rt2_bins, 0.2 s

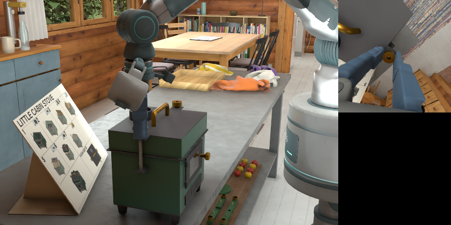R 599 354 255, -1 0 -100, -13 99 0, 27. Base. Camera 479 1291 590, 5 -96 -29, -100 -5 0

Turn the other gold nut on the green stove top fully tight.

0 132 128 128 128 127 50 254 128 128 128
